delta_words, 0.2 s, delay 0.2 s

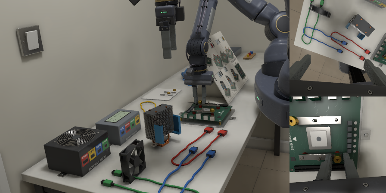R 187 447 1266, 0 100 0, -90 0 43, 23. L 56 157 890, 0 100 0, 20 0 98, 110. Base. Camera 500, -3 31 95, 100 10 0

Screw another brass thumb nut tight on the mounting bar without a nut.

R right 0 ccw 56 L right 0 tipaway 0 B500500500
